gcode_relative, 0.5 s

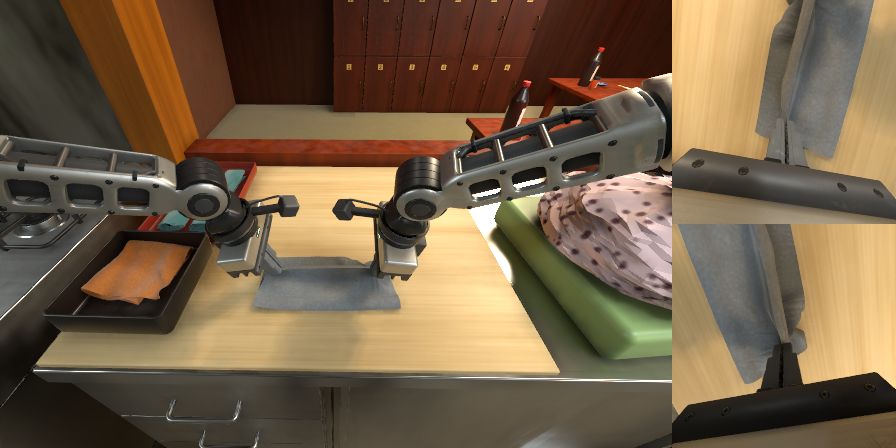R 463 -74 28, 24 13 -96, 97 -3 24, 2. L 469 111 28, 23 -26 -94, -97 3 -24, 2. Base. Head 0 40. Camera 125 0 415, 77 0 -64, 0 -100 0

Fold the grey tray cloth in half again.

T1 G91 G1 X4.6 Y-1.1 Z3.8 A0.0 B2.1 C0.0 S43.7
T2 G91 G1 X5.3 Y0.4 Z3.9 A0.0 B2.1 C0.0 S52.4
